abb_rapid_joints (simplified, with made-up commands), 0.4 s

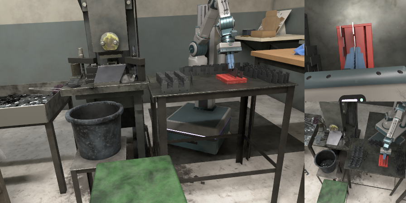R joints -56 31 -30 93 26 40 158, 562 349 771, 29 22 -93, 60 -80 0, 1. Torso joints 256. Base. Camera 1734 579 983, -81 -49 -32, -50 86 -5
MoveAbsJ [-56.3,31.0,-30.5,93.2,26.4,40.5,158.1], v10, fine, tool0;
g_MoveTo 1.1;
Set_torso [256.0];
Set_base [0.0,0.0,0.0];

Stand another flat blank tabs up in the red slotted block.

MoveAbsJ [-55.7,32.0,-29.8,93.5,27.2,39.2,157.5], v30, fine, tool0;
g_MoveTo 0.1;
Set_base [-0.1,0.0,0.0];
